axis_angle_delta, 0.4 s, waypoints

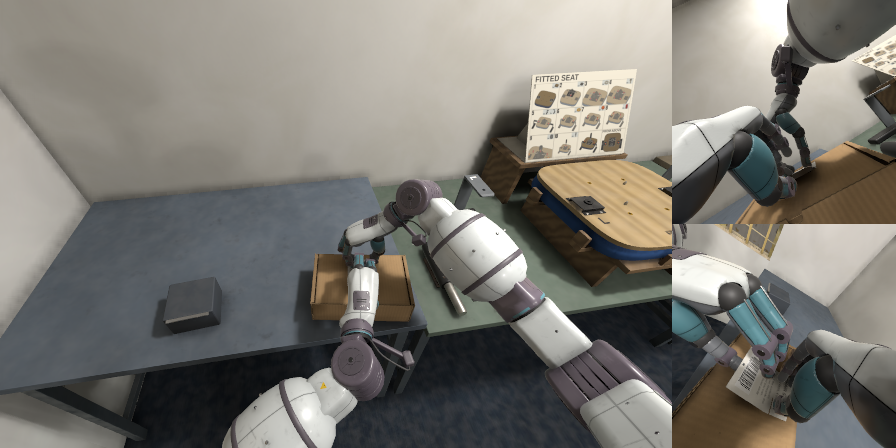R 661 -19 106, 0 1 -100, 2 100 1, 25, tips 21 35 153, 30 80 155, 6 81 155. L 591 -22 132, 77 4 -64, -64 -5 -77, 34, tips 21 -26 152, 33 -80 155, 9 -81 154. Base. Head 5 44. Camera 148 7 741, 72 6 -69, 9 -100 0

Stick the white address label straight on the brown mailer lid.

right position: 0.0 -0.1 -0.4; rotation: -0.99 -0.09 0.12 0.3; gripper: 2.6; thumb: 0.0 0.1 -0.1; index: 0.1 0.1 0.0; middle: 0.0 0.1 0.0
left position: -1.6 -0.1 0.3; rotation: -0.24 0.95 -0.18 0.1; gripper: 3.0; thumb: 0.1 -0.5 0.0; index: 0.0 0.0 0.0; middle: 0.0 0.0 0.1
base: 0.0 0.0 0.0
